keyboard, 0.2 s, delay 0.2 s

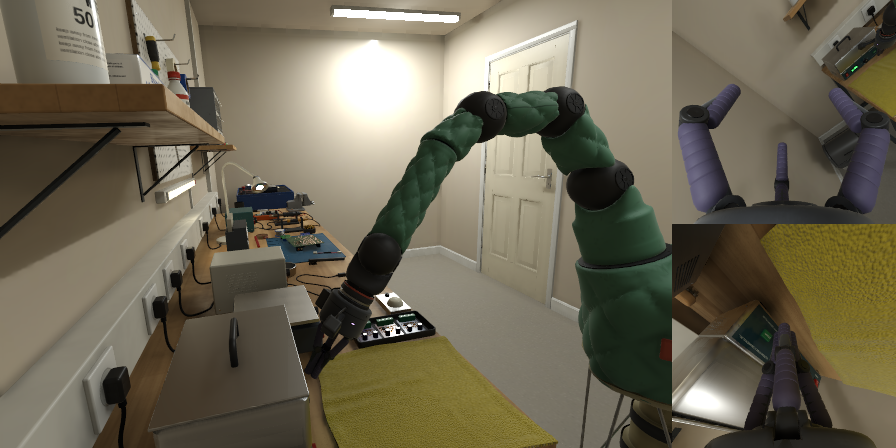R -59 388 555, -53 83 -16, 81 55 21, 2. L 523 -40 282, -99 7 -12, -10 29 95, 102. Camera 428, -1 21 98, 100 4 0

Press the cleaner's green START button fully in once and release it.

R> a2 f1 x2 L> a2
